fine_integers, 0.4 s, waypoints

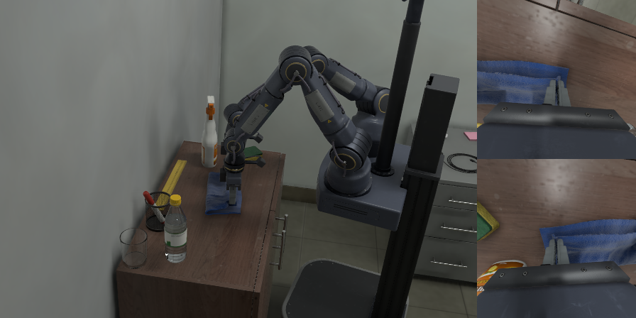R 470 169 47, 0 0 -100, -40 92 0, 4. L 402 328 46, 0 0 -100, -40 92 0, 4. Camera -158 1779 1124, 30 -81 -51, -92 -38 5
46958,16873,4701,-6448,30734,20,351,40184,32847,4576,6341,-30765,22,391

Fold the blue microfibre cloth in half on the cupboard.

45860,16319,2471,-6552,30721,-61,2351,38700,32674,2427,6480,-30725,-90,2391
